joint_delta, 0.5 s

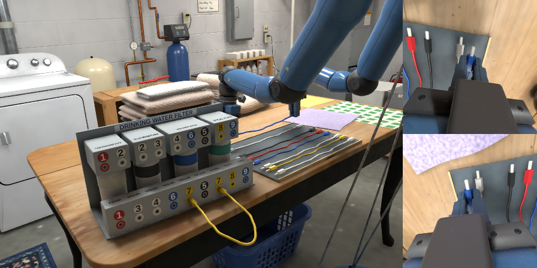R joints 16 15 89 -6 -103 84, 511 -360 73, -3 -10 -99, -98 18 1, 14. L joints -22 30 65 -6 -96 99, 588 40 74, 2 10 -100, 98 -20 0, 14. Torso joints 698. Base. Camera -127 931 485, 65 -68 -33, -74 -67 -5

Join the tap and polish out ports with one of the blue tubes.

R500509480500508501486 L501512473500512500486 B395520499
